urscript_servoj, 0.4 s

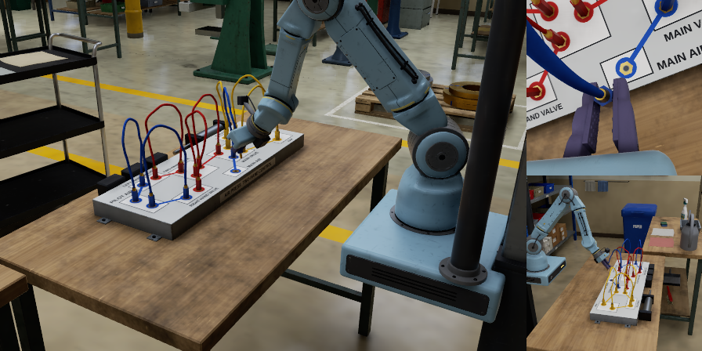R joints -23 34 -27 129 -3 -25 -147, 574 -16 131, 66 -14 -74, -20 -98 1, 13. Torso joints 570. Base. Camera -180 1164 685, 46 -79 -42, -86 -50 1
servoj([-0.4071, 0.6019, -0.4760, 2.2532, -0.0454, -0.4385, -2.5644])
rq_move(209)
set_torso([0.570])
set_base([0.000, 0.000, 0.0000])

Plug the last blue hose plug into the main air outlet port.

servoj([-0.2413, 0.7230, -0.4207, 2.2716, -0.0625, -0.9328, -2.4983])
rq_move(254)
set_base([0.000, 0.000, 0.0001])
